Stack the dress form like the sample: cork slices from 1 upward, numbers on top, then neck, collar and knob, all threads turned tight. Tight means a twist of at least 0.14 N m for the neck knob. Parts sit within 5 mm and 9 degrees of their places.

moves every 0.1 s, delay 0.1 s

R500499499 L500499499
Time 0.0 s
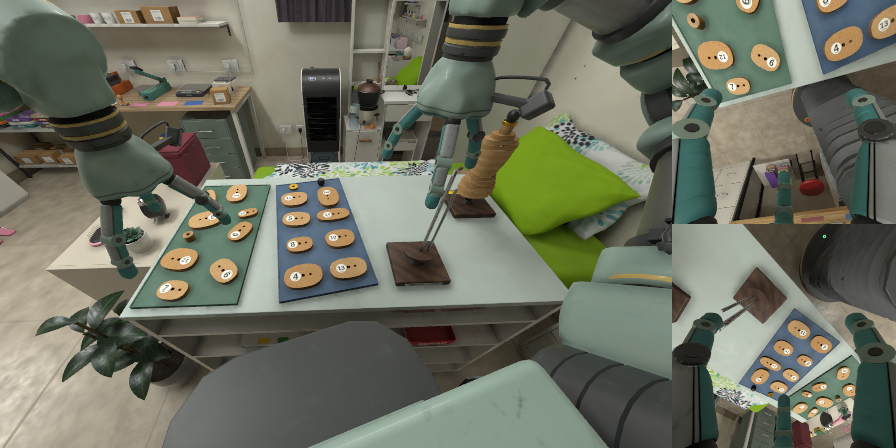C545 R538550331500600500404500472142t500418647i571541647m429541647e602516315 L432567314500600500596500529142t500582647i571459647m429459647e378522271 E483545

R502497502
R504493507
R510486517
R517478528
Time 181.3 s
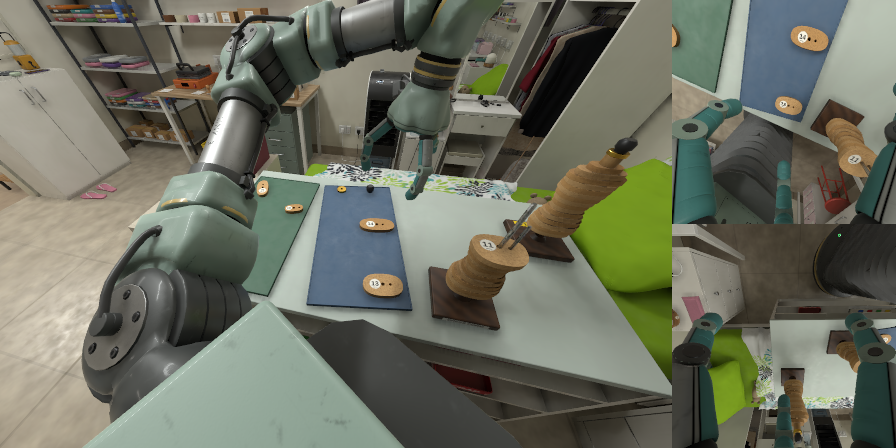C545 R642528247500600500427500569142t500418647i571541647m429541647e614499189 L526560345490599502570506571139t500612626i552470647m448470647e469520355 E543545

L431527526502463495500
L431529524501463496500
L431531522501463496500
L431533520501463497500
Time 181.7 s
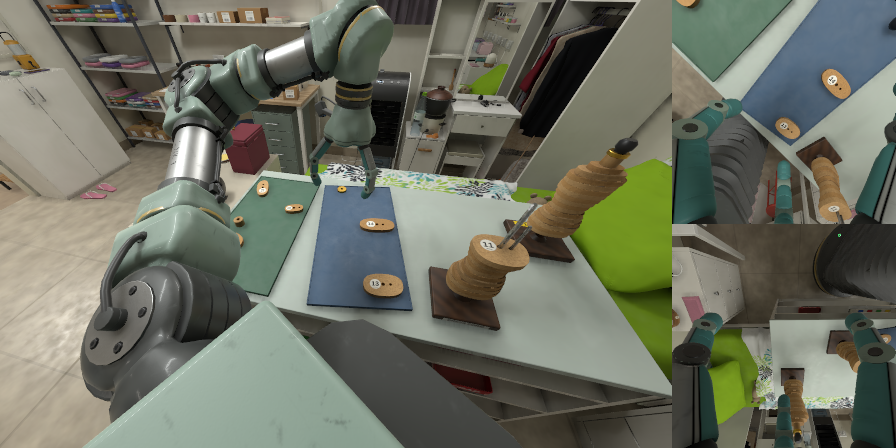C545 R642528247500600500427500569142t500418647i571541647m429541647e614499189 L502570354496600500531501595139t500612626i552470647m448470647e441533357 E543545

L431534517500463497500
L432535515500463498500
L432535513500463498500
L431535511500463499500
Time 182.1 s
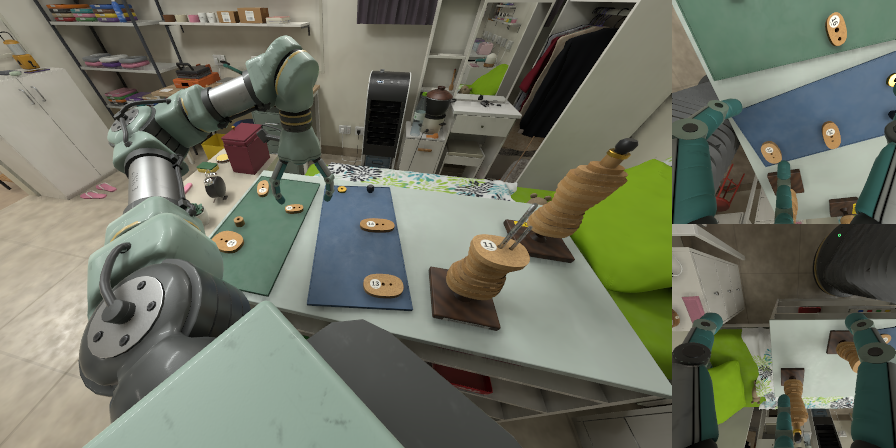C545 R642528247500600500427500569142t500418647i571541647m429541647e615499189 L478583361500600499485501599139t500612626i552470647m448470647e416545348 E543545

L430535508500463499500
L430534506500463499500
L430533504499463500500
L430532503499463500500
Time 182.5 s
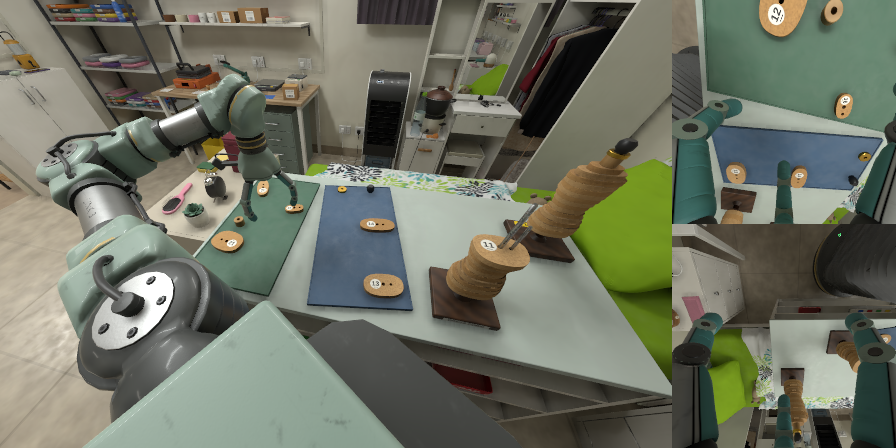C545 R642528247500600500427500569142t500418647i571541647m429541647e615499189 L453596365502600499443502582139t500612626i552470647m448470647e395553332 E543545

L429532501500464500500
L429531500500469501500
L430529499500475501500
L438527500500484501500
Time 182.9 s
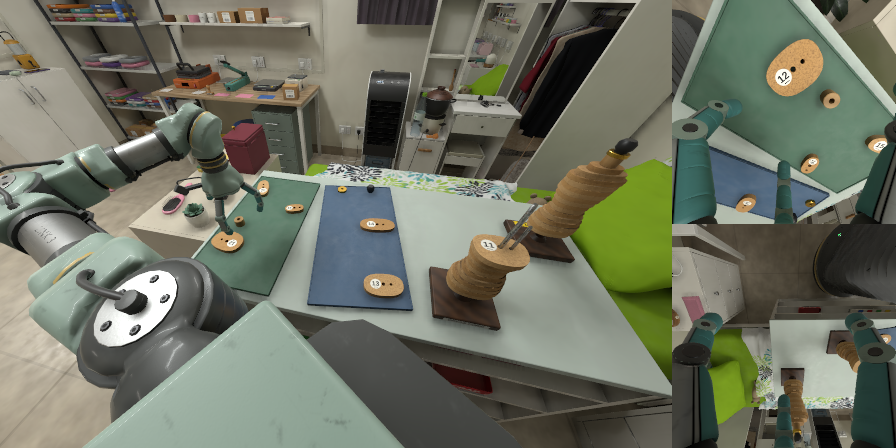C545 R642528247500600500427500569142t500418647i571541647m429541647e615499190 L428608366502600499414503551139t500612626i552470647m448470647e383556314 E543545

L449525500501491501500
L465521499
L479515499
L491508499500500500500
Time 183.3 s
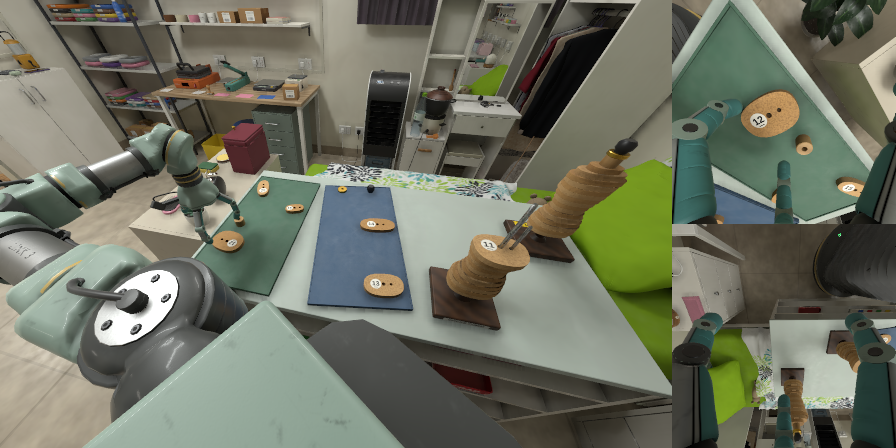C545 R642528247500600500427500569142t500418647i571541647m429541647e615499190 L411617366502600499409502541139t500612626i552470647m448470647e378558304 E543545

hold
hold
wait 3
L501498498e501503502
L502498498e501503502
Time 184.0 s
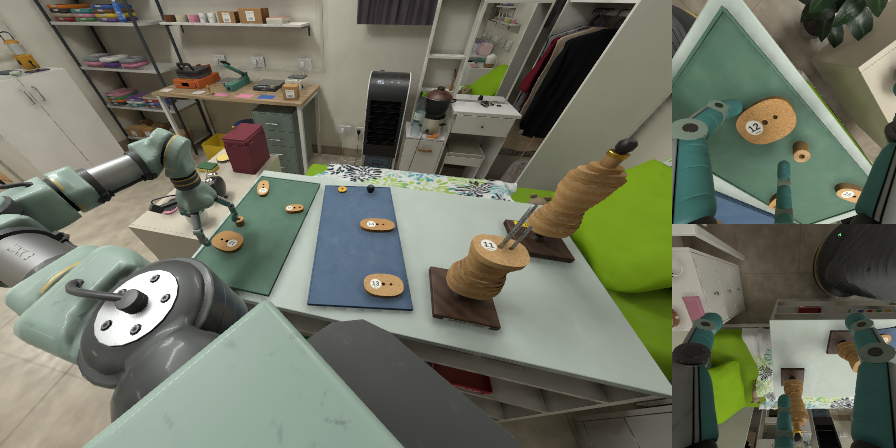C545 R642528247500600500427500569142t500418647i571541647m429541647e615499190 L409619366502600499409502541139t500612626i552470647m448470647e378559303 E543545

L502498498e501502502
L501498498e501501502
hold
hold
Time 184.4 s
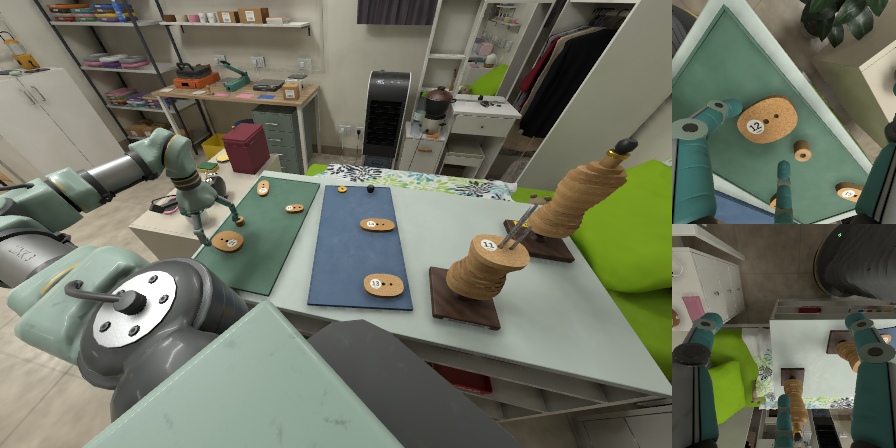C545 R642528247500600500427500569142t500418647i571541647m429541647e615499190 L410619366502600499409502541139t500612626i552470647m448470647e378559303 E543545

L500507499
L500516499501499500500
L500524499
L500524499
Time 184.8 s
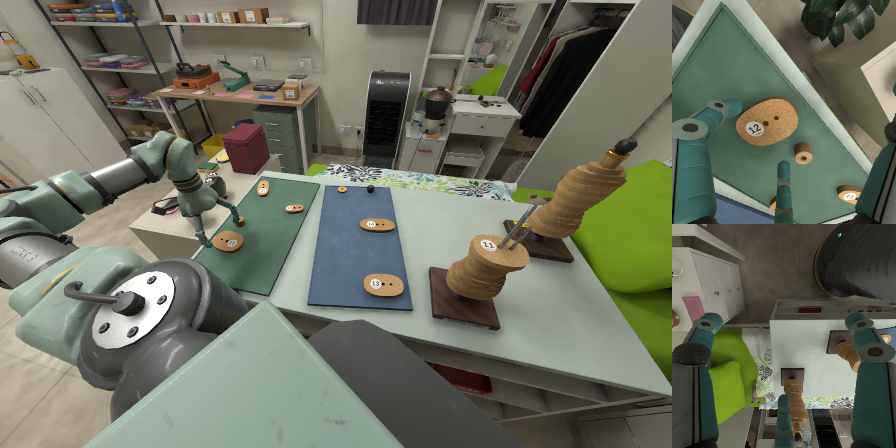C545 R642528247500600500427500569142t500418647i571541647m429541647e615499190 L410621366502600499409502541139t500612626i552470647m448470647e378561303 E543545

L500519499
L500512499
L500506499
hold
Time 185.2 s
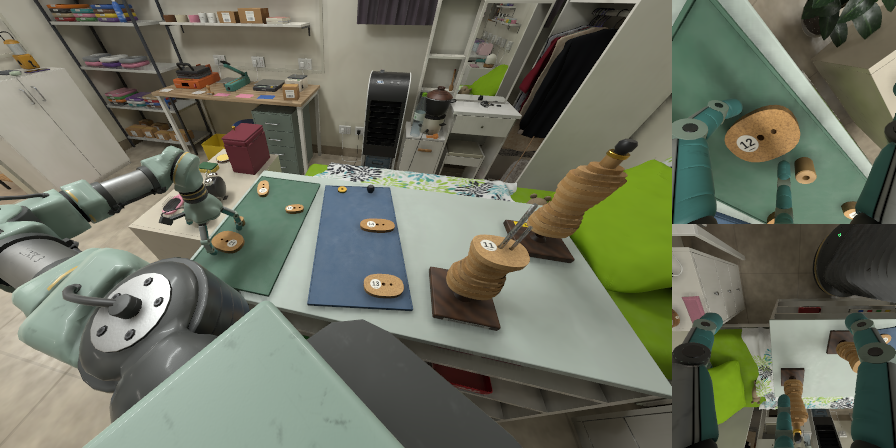C545 R642528247500600500427500569142t500418647i571541647m429541647e615499190 L410629366502600500408502540139t500612626i552470647m448470647e378563303 E543545

hold
hold
Li492505500m508505500
Li485509500m515509500
hold
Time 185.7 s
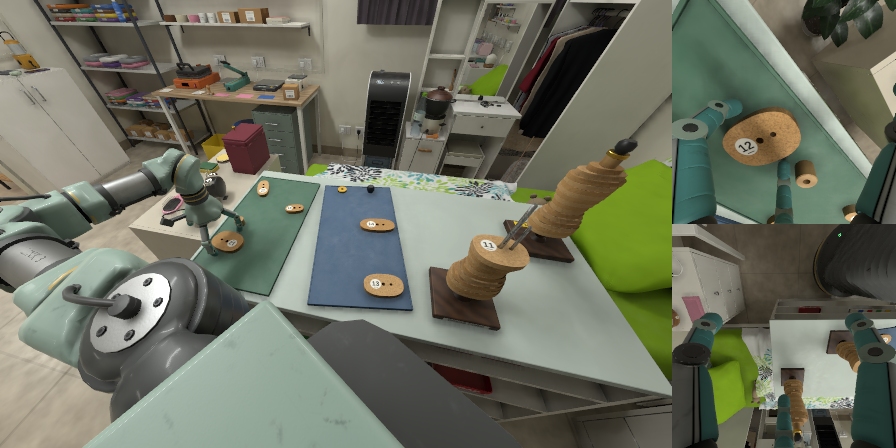C545 R642528247500600500427500569142t500418647i571541647m429541647e615499190 L410630366502600500408502540137t500612626i551471647m449471647e378563303 E543545

hold
Li492504499m508504500
Li488504498m512504499
Li484504497m516504498
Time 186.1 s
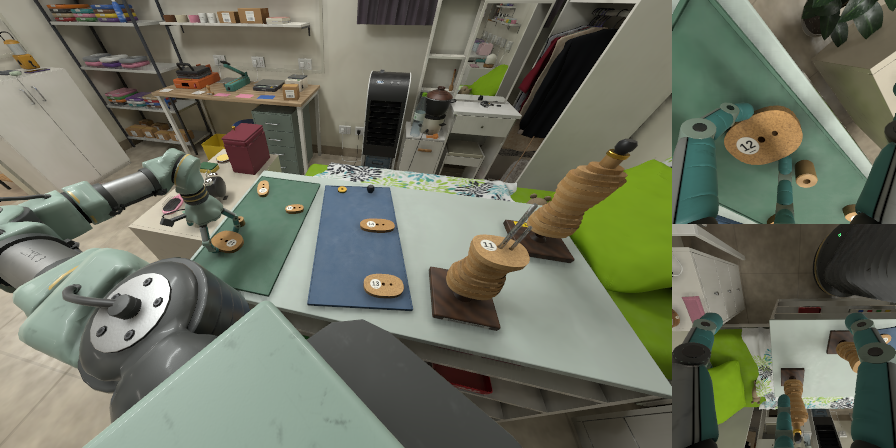C545 R642528247500600500427500569142t500418647i571541647m429541647e615499190 L410630366502600500408502540122t500612626i542478647m458478647e378563303 E543545

Li480504497m520504497
Li477503496m523503496
Li476502496m525502495
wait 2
L500492499
L502484498
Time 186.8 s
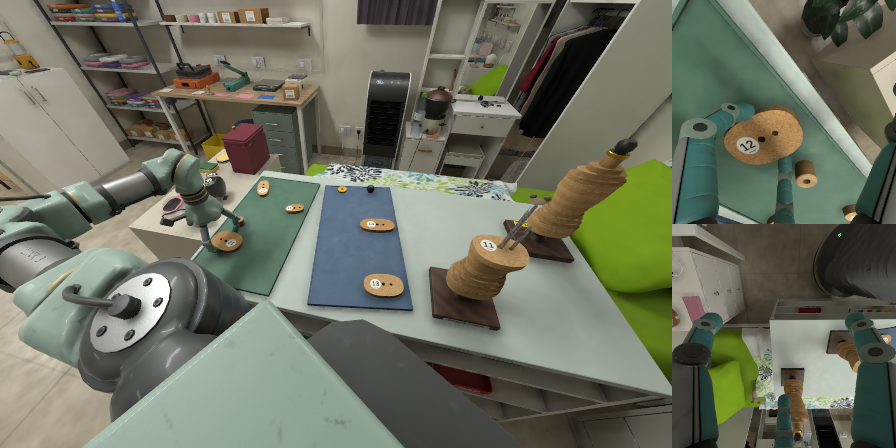C545 R642528247500600500427500569142t500418647i571541647m429541647e615499190 L410630366502600500408502540120t500612626i541478647m459478647e378563303 E543545

L507470497e500493502
L515459495500502500500e501489505
L531450493500507500500e504488512
L546448490500513500500
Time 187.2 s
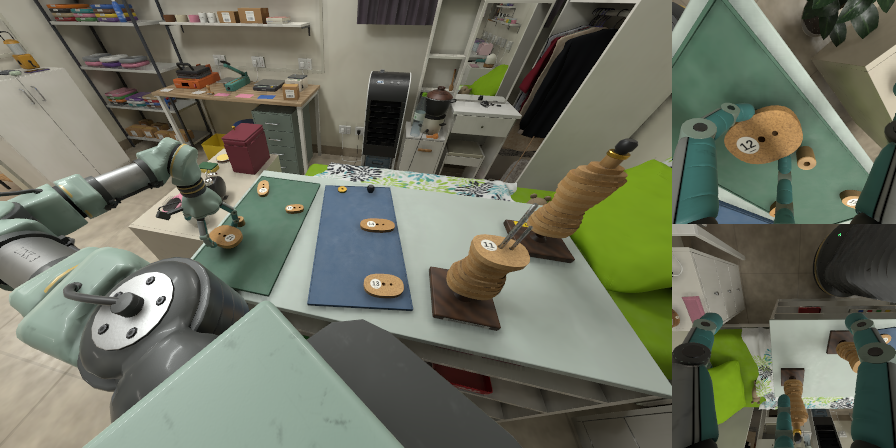C545 R642528247500600500427500569142t500418647i571541647m429541647e615499190 L412621366502600500409502540120t500612626i541478647m459478647e378561303 E543545

L560452488500523500500
L567459487500531500500
L570464486500537500500
L571466486500540500500e531492550
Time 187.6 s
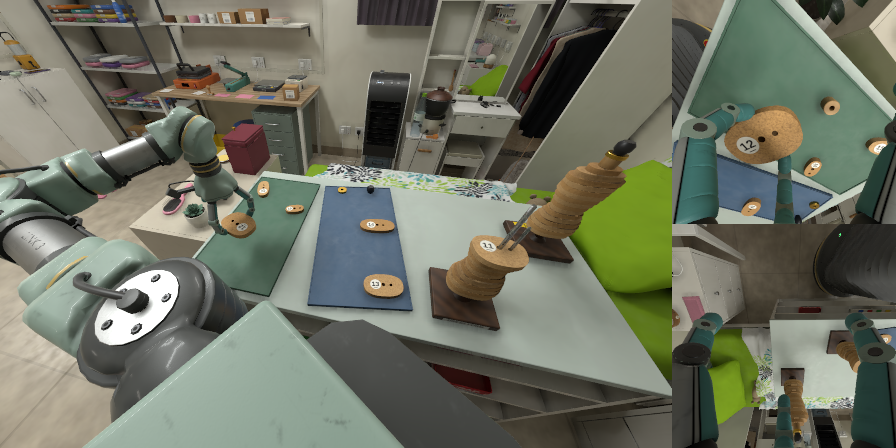C545 R642529247500600500427500569142t500418647i571541647m429541647e615499190 L431605362501600500421501561120t500612626i541478647m459478647e382556312 E543545

L572466484499540500500
L572466483499540500500
L572466482499540500500
L571467481500540499500
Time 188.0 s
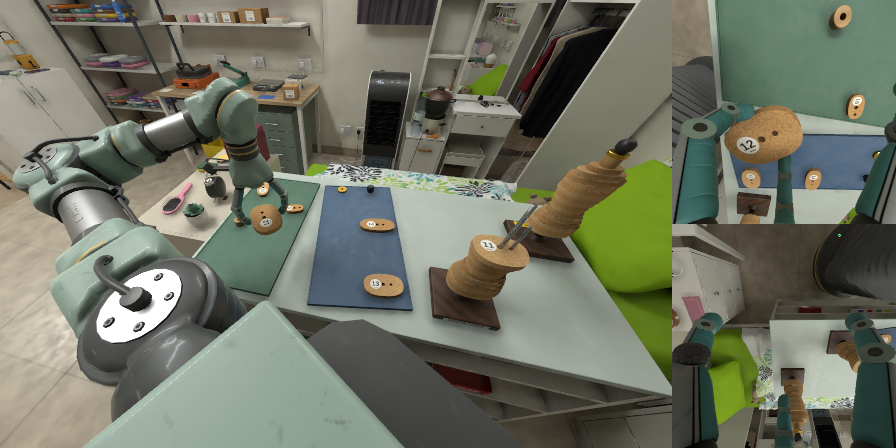C545 R642528247500600500427500569142t500418647i571541647m429541647e615499190 L456593357500600499459501591120t500612626i541478647m459478647e394552330 E543545

L571466480500540499500
L570466479500540499500
L569465478500539500500
L569464478500539500500e577472532
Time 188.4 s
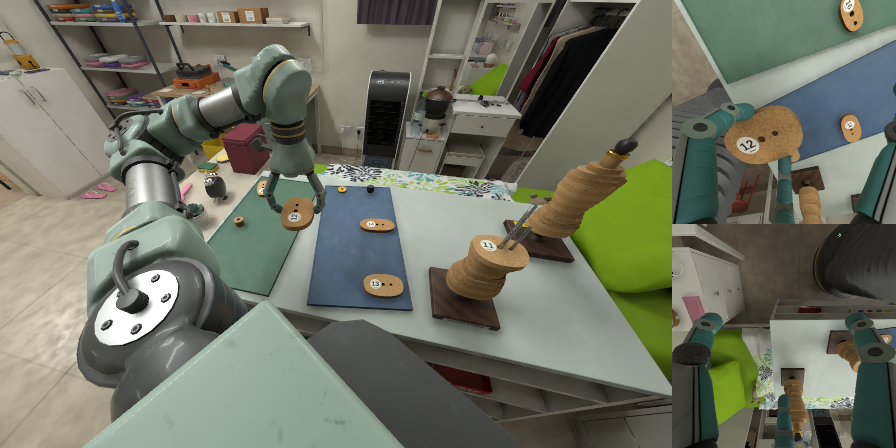C545 R642528247500600500427500569142t500418647i571541647m429541647e615499189 L482581350500600499508501600120t500612626i541478647m459478647e416548349 E543545

L569464477500539500500e578466523
L568464476500539499500e577466515
L567464474500539499500
L567464474499540499500
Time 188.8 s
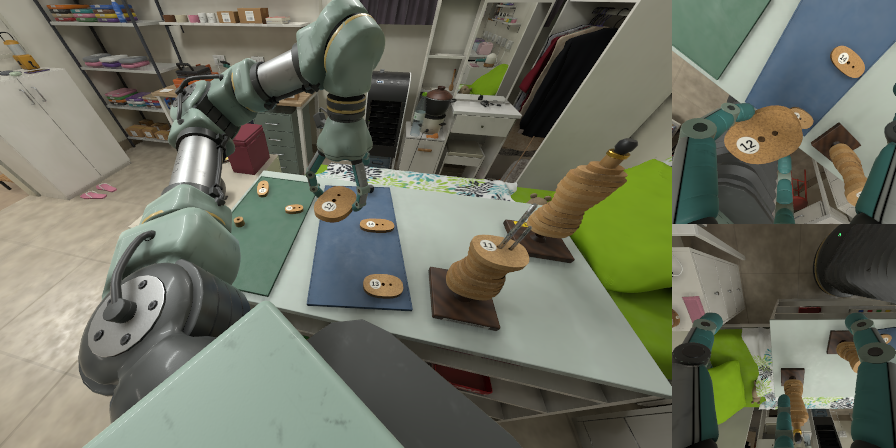C545 R642528247500600500427500569142t500418647i571541647m429541647e614499189 L506569342499600499554501584120t500612626i541478647m459478647e444536358 E543545

L567464473500540500500
L567465473500540500500
L567465472500540499500
L567467472500541499500
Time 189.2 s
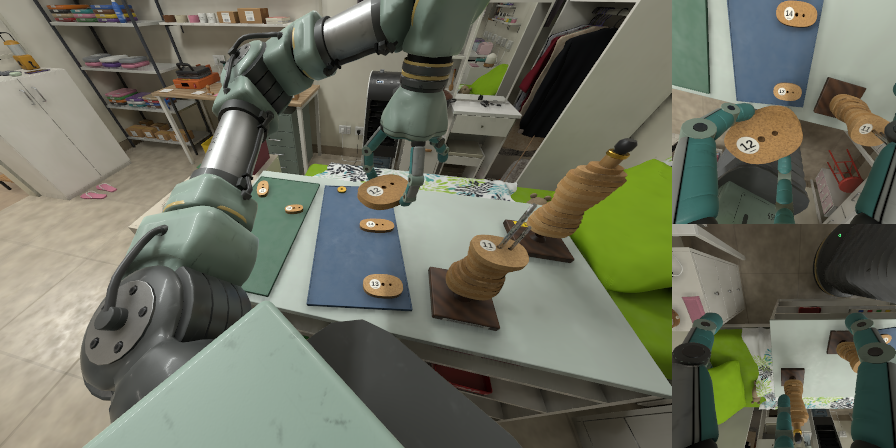C545 R642528247500600500427500569142t500418647i571541647m429541647e614499189 L530556333498600499588502548120t500612626i541478647m459478647e470523356 E543545

L568469473500540499500
L569473474500538499500
L571481476500531499500
L571490479500524499500
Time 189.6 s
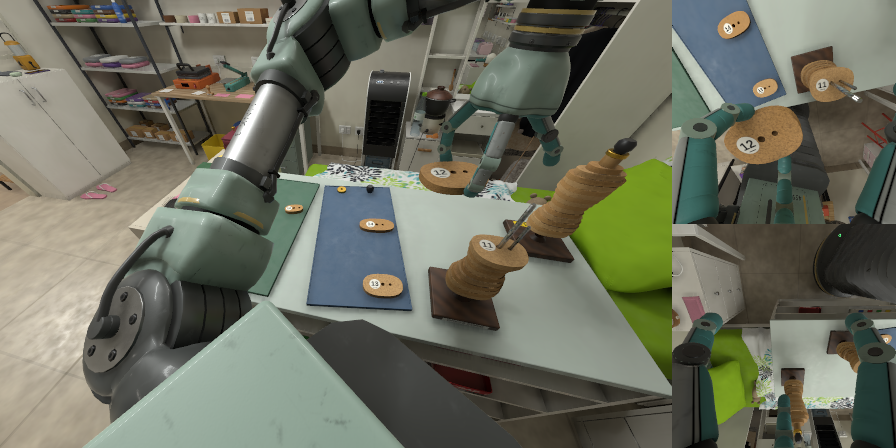C545 R641528247500600500427500569142t500418647i571541647m429541647e614499189 L555546323498600499600502501120t500612626i541478647m459478647e493510344 E543545

L564502483500514499500
L553511488e551510468
L536514492
L521512496500500499500
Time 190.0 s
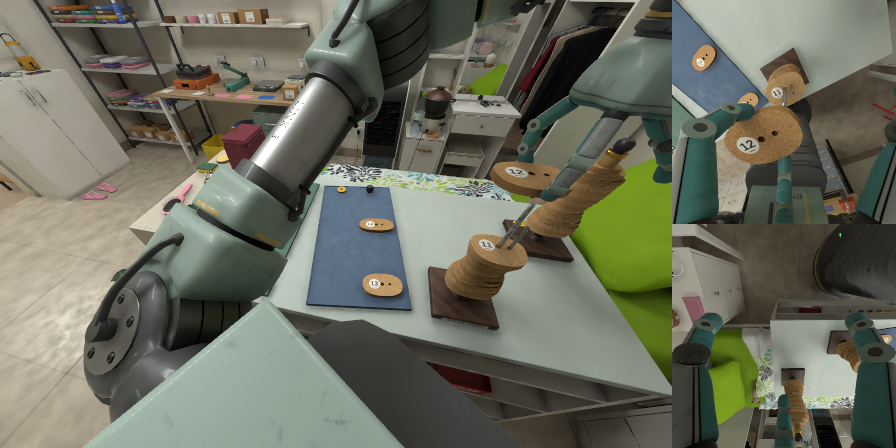C545 R641528247500600500427500569142t500418647i571541647m429541647e614499189 L579545317498600500598502478120t500612626i541478647m459478647e513506330 E543545

L509506498
hold
hold
hold
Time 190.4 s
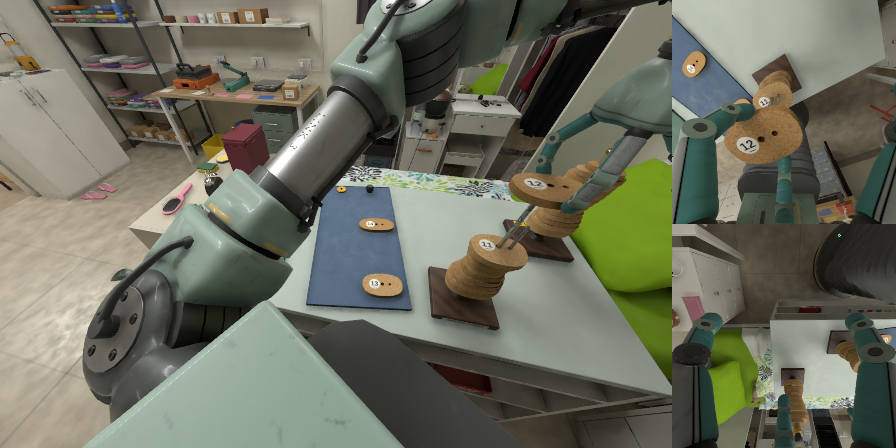C545 R641528247500600500427500569142t500418647i571541647m429541647e614499189 L585548315498600500598502478120t500612626i541478647m459478647e519509326 E543545

hold
hold
hold
L497499500
L495500501
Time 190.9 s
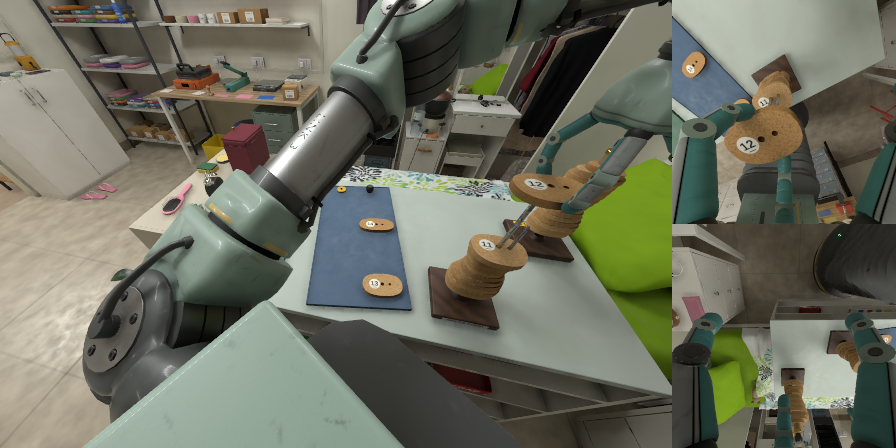C545 R641528247500600500427500569142t500418647i571541647m429541647e614499189 L585548315498600500598502478120t500612626i541478647m459478647e519509327 E543545

hold
hold
hold
hold
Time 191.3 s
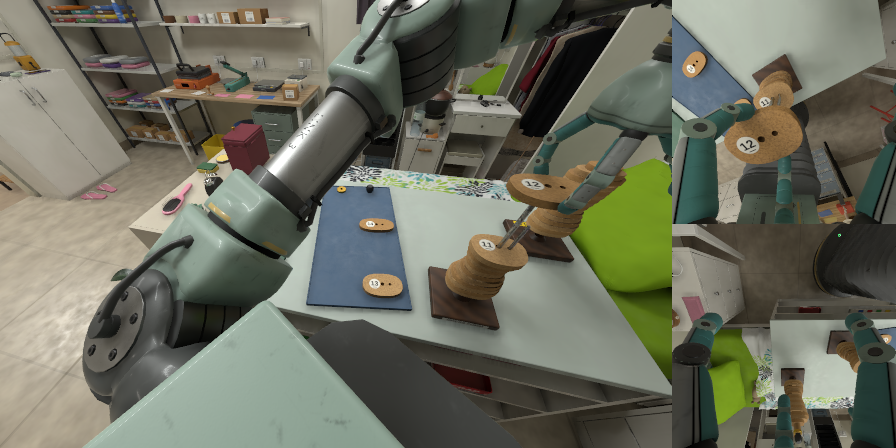C545 R641528247500600500427500569142t500418647i571541647m429541647e614499189 L584548316498600500598501478120t500612626i541478647m459478647e518510327 E543545

L499502499501500501500
L499505499501500502500
L499508499
L498510500500500502500
L498510500
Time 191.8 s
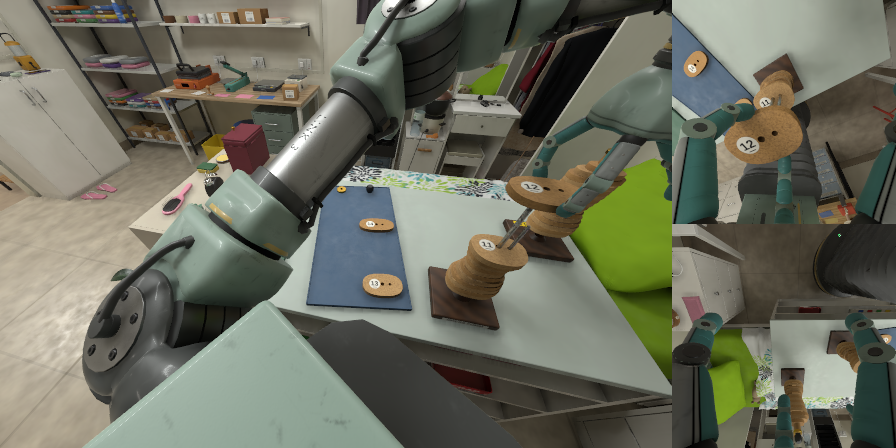C545 R641528247500600500427500569142t500418647i571541647m429541647e614499189 L585550315497600501598503478120t500612626i541478647m459478647e519510327 E543545

L497510500
L498508500
L498506500
L498503500
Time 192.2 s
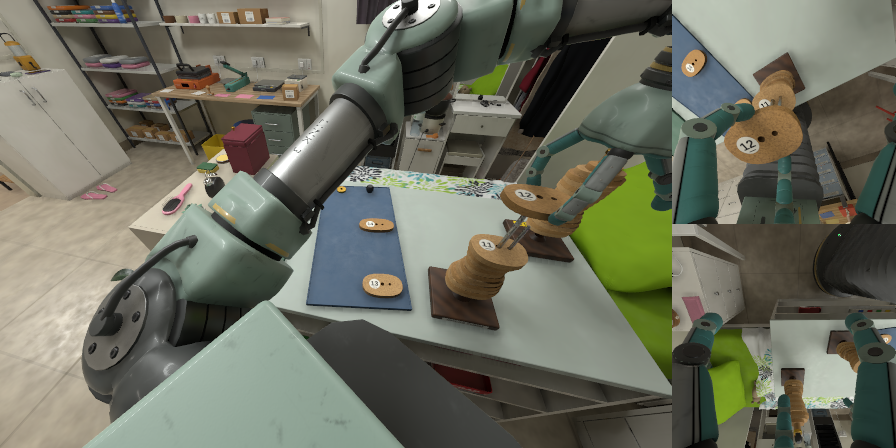C545 R641528247500600500427500569142t500418647i571541647m429541647e614499189 L584554316495600501597505478120t500612626i541478647m459478647e520512328 E543545

hold
hold
hold
L498506499
L498514499
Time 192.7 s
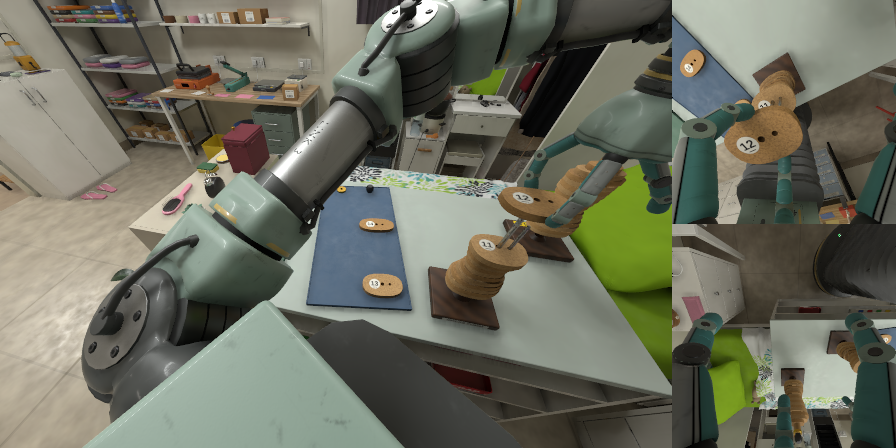C545 R641528247500600500427500569142t500418647i571541647m429541647e614499189 L584555316495600501598505478120t500612626i541478647m459478647e520513329 E543545

L498521500
L498523500
L498520500
L498516500
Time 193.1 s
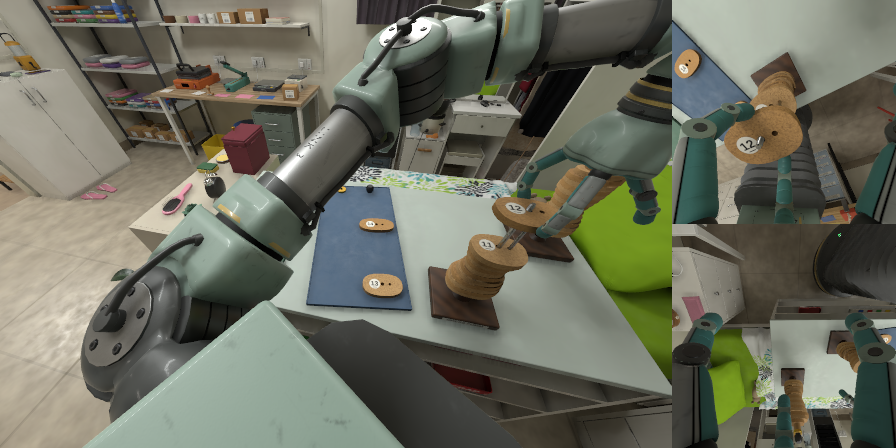C545 R641528247500600500427500569142t500418647i571541647m429541647e614499189 L584562316495600500598505478120t500612626i541478647m459478647e520517331 E543545

L498509500500500499500
hold
hold
hold
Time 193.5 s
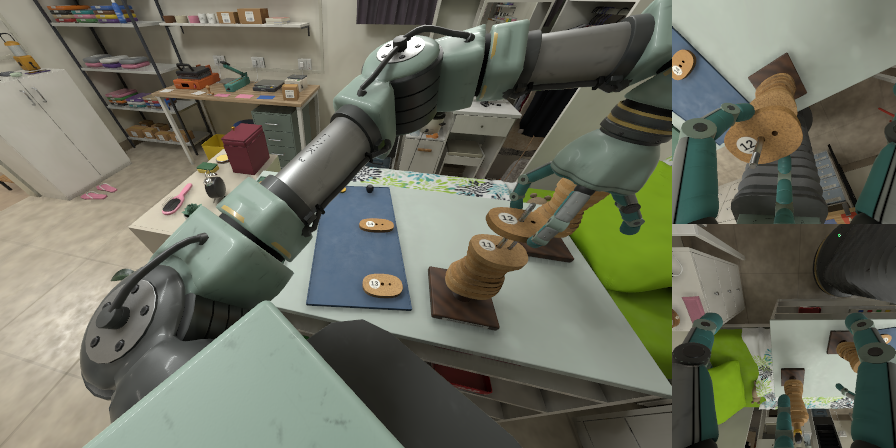C545 R641528247500600500427500569142t500418647i571541647m429541647e614499189 L584566316496600500598504478120t500612626i541478647m459478647e520521333 E543545

L499505499501500503500
L499512499501500507500
L500522499502500513500
L501527500503500516500
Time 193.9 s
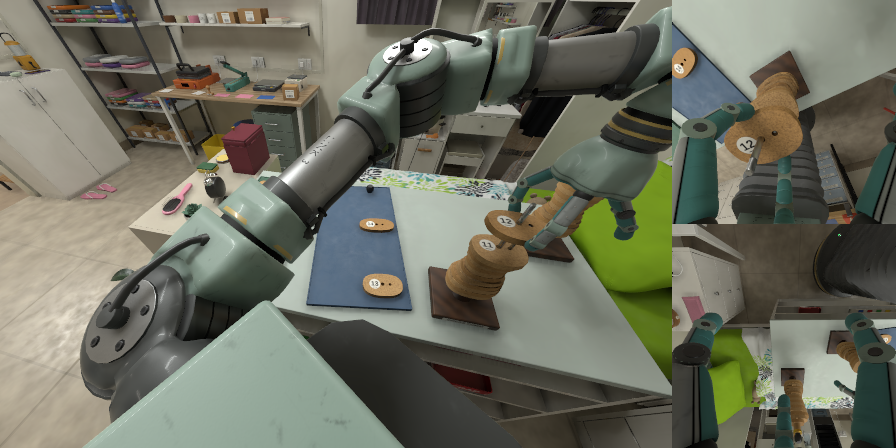C545 R641528247500600500427500569142t500418647i571541647m429541647e614499189 L585569315491600501597509478120t500612626i541478647m459478647e521521332 E543545

L501528499504500516500
L500525499504500513500
L499520500502501508500
L498515500501501504500
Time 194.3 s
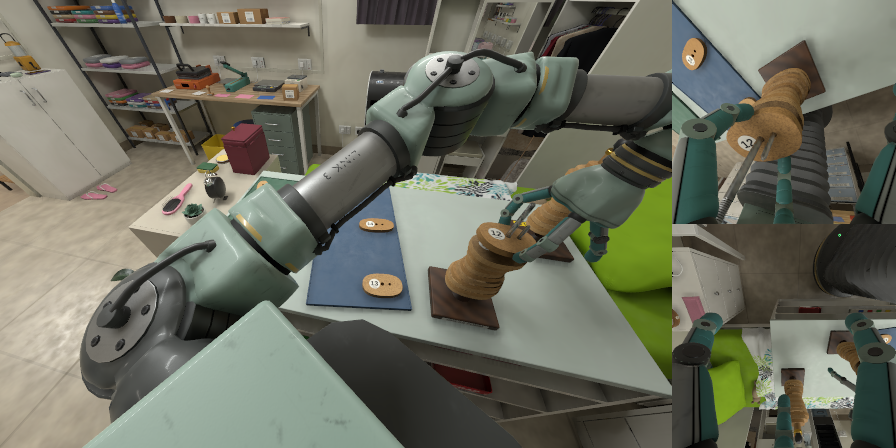C545 R641528247500600500427500569142t500418647i571541647m429541647e614499189 L585579315473596505594528479121t500612626i541477647m460477647e530523324 E543545

L498508500
L498503500
hold
hold
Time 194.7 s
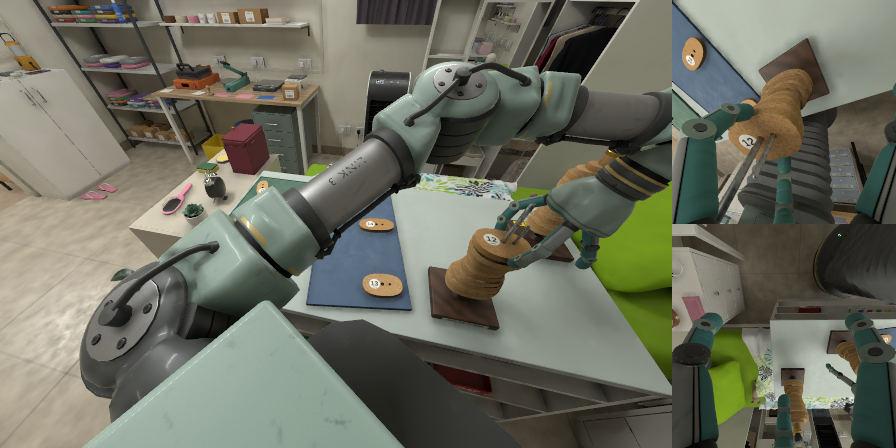C545 R641528247500600500427500569142t500418647i571541647m429541647e614499189 L585582315471595506593530478121t500612626i541478647m460477647e532526322 E543545

Li509495500m490494500
Li516491499m482489499
Li521488498m479488498
Li513492499m485492498
Li500499500m500500499
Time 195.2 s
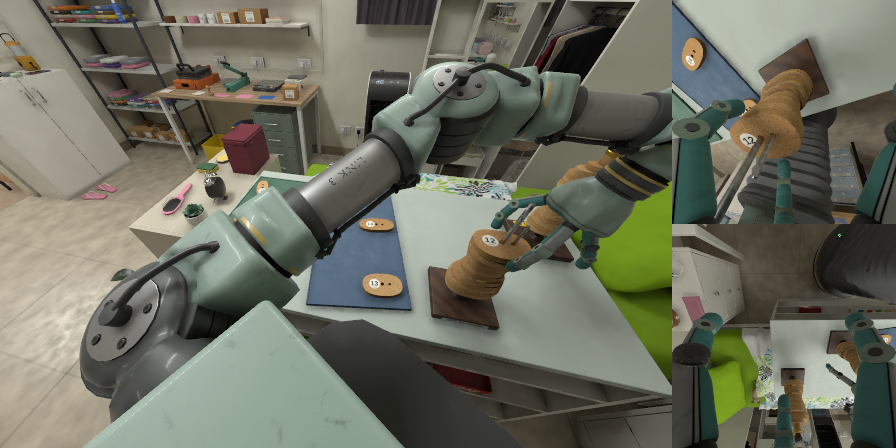C545 R641528247500600500427500569142t500418647i571541647m429541647e614499189 L585582316471595506593530478141t500612626i554470647m446469647e532526323 E543545

Li492503501m507504501
Li492504501m509505501
Li495503500
hold
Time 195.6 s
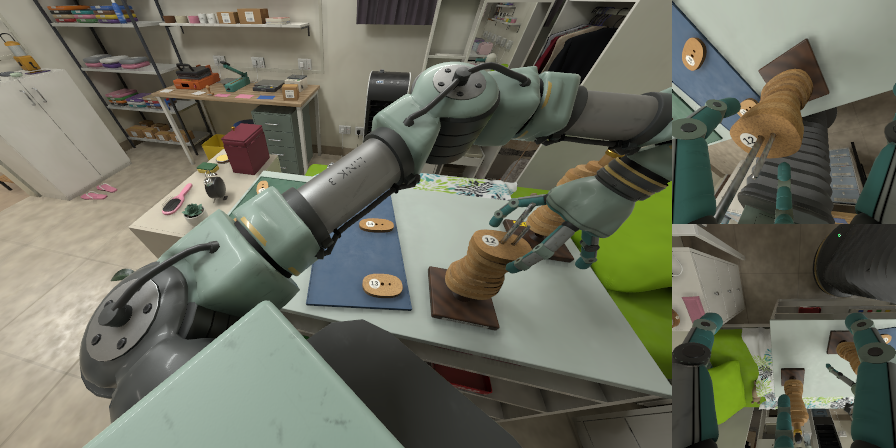C545 R641528247500600500427500569142t500418647i571541647m429541647e614499189 L585582316471595506593530479140t500612626i553470647m446469646e532526323 E543545

hold
hold
R492501502 L501494499
R485504504500499500500 L505487498
R472510507500495500500 L508472498
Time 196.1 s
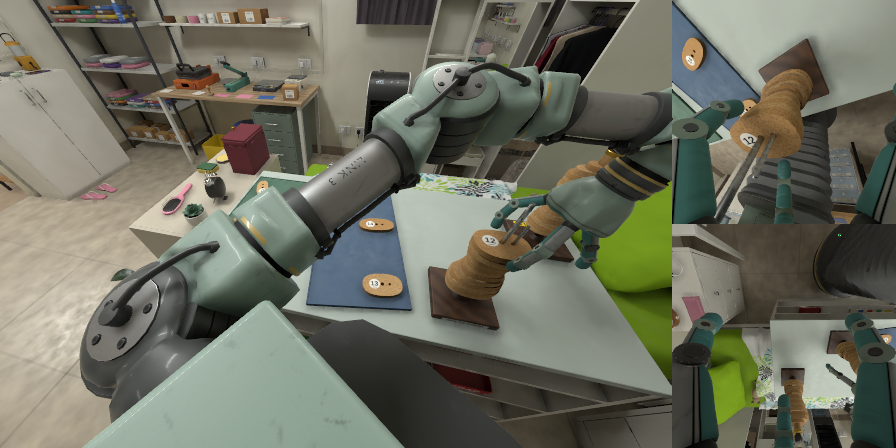C545 R641528247500600500427500569142t500418647i571541647m429541647e614499189 L585582316471595506593530479136t500612626i550471647m449471647e532526322 E543545

R461515510501489500500 L504460500500498499500
R449521513502477499500 L484454506502490498500e488475501
R442525516502466499500 L462457514504480497500e467475527
R440526519502458498500 L446468521507469496500e452483546
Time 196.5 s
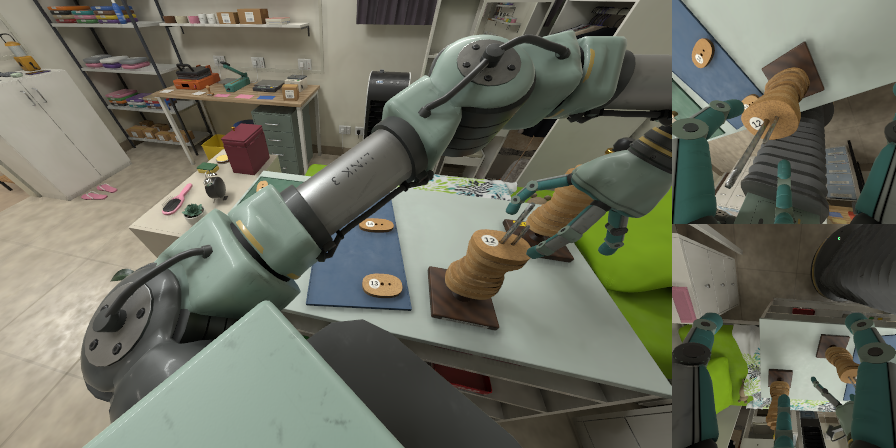C545 R629534251500600501419499559142t500418647i571541647m429541647e616503187 L586570316471596506594529482136t500612626i550471647m449471647e532518317 E543545

R442525520502455498500 L442480525508461496500e449494550
R445525520502453499500 L444492527509456496500e448506549
R447525519502453499500 L447498528509454496500e448511545
R447526519502453499500 L448503529509453496500e447510539
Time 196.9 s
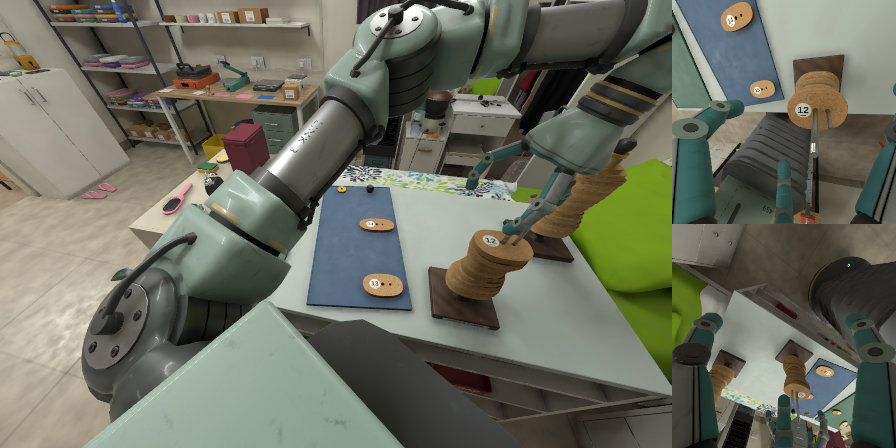C545 R609543258502600504400502509142t500418647i571541647m429541647e621508191 L568562324475597503594524526136t500612626i550471647m449471647e514515335 E543545

R446526520502454499500 L449505532509453496500
R445526521501454499500 L450508535508454496500
R444527522501454499500 L452511537507454496500
R444528524501453499500 L455515540507454496500
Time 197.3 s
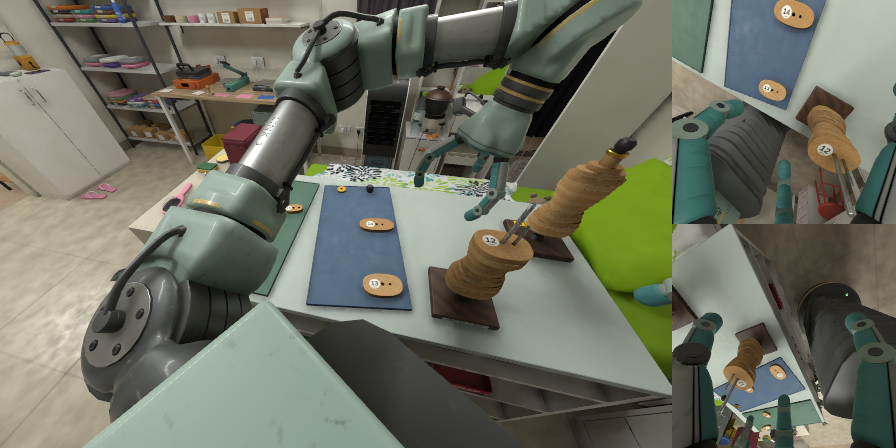C545 R590553265501600506412504453142t500418647i571541647m429541647e622511202 L550563335480598500565513575136t500612626i550471647m449471647e494519349 E543545

R445529525501453500500 L459516541507453496500e452521520
R446529525501453500500 L463518541507453496500
R447529525502454500500 L466518541506453496500
R448530525502454500500 L470520541506454496500
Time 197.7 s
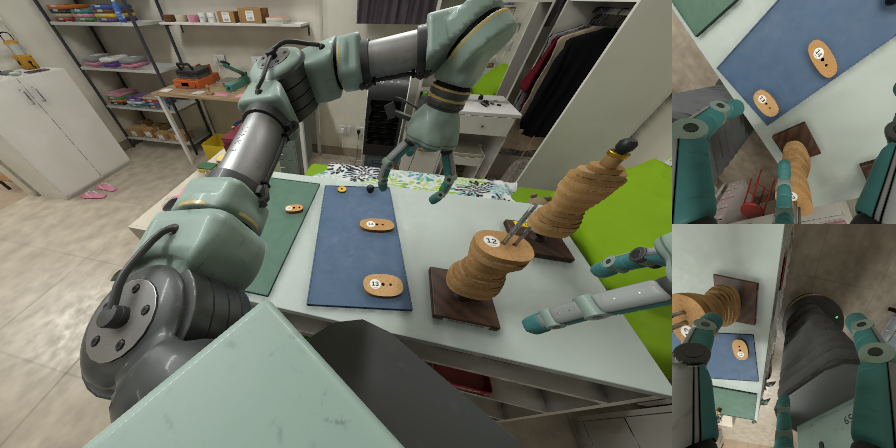C545 R571564274498600506453505412142t500418647i571541647m429541647e620515220 L536569350486599498514504599136t500612626i550471647m449471647e476527356 E543545

R449530527502454500500 L472520541505454496500
R452531528502454501500 L476520541505454496500
R454531529503454501500 L477521541504453495500
R457532530503454502500 L479521543504453495500
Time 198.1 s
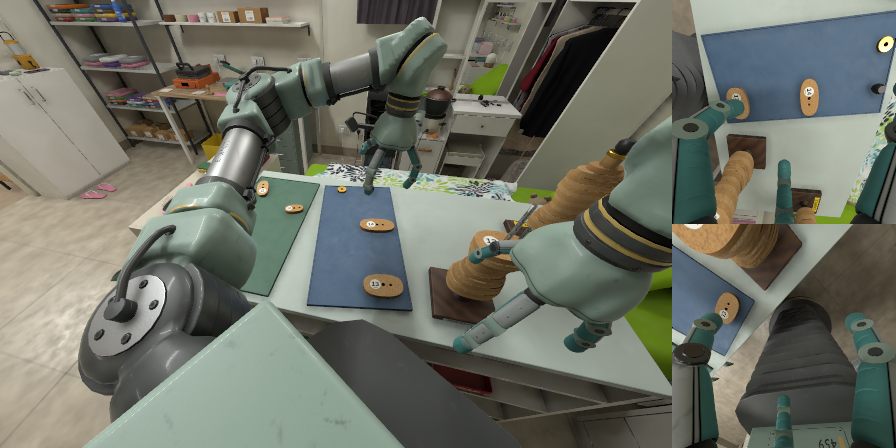C545 R553575284495600506508507401142t500418647i571541647m429541647e613519240 L526577365492600498458499591136t500612626i550471647m449471647e463536360 E543545

R460532531504453502500 L480521544503456495500
R463532532504453502500 L482519546502466496500
R467532533504453503500 L484516544502478498500
R472533535505454503500 L487511535501489499500
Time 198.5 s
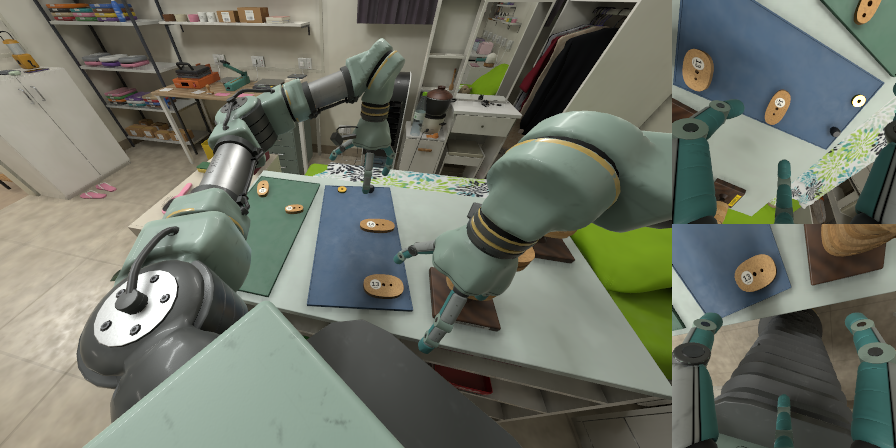C545 R538587295489599505561511422142t500418647i571541647m429541647e604526256 L519585381499600499417500556136t500612626i550471647m449471647e456545360 E543545

R476534536505455504500 L490506523
R480538541506457504500 L495501511501499500500
R484541545505460504500
R489543543504471503500
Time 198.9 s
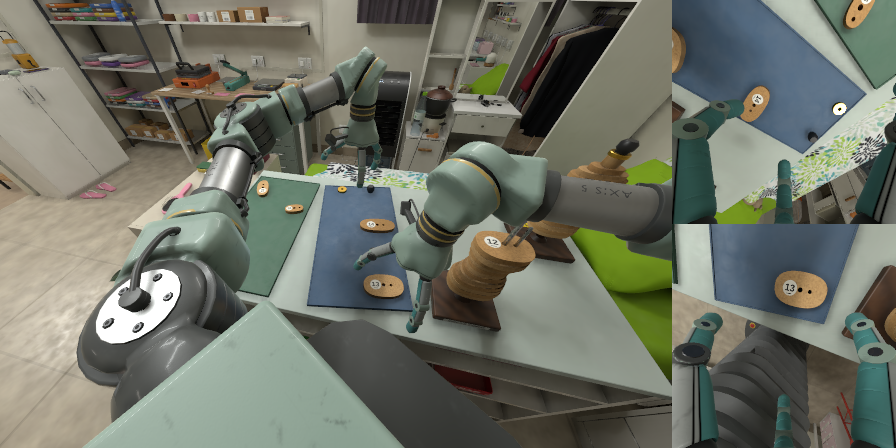C545 R529599309483598502593517467142t500418647i571541647m429541647e596535267 L515589391500600499412500547136t500612626i550471647m449471647e455547360 E543545

R495540536503482502500 L500498498
R498532523
R500522512
R500511504
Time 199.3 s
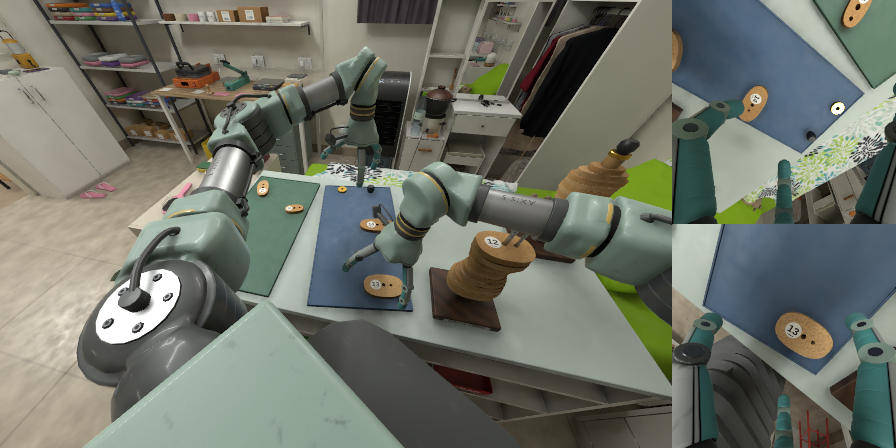C545 R526614323480598500598520494142t500418647i571541647m429541647e588546274 L516589392500600500412500547136t500612626i550471647m449471647e455547360 E543545

hold
hold
hold
hold
hold
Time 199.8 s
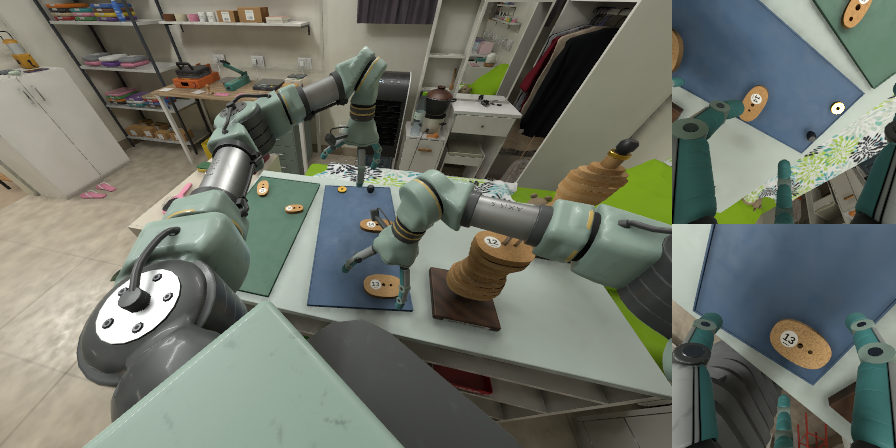C545 R526617324480598501598520494142t500418647i571541647m429541647e587548274 L515588392500600500412500547136t500612626i550471647m449471647e455547360 E543545

R502498497 L502498497
hold
hold
hold
hold
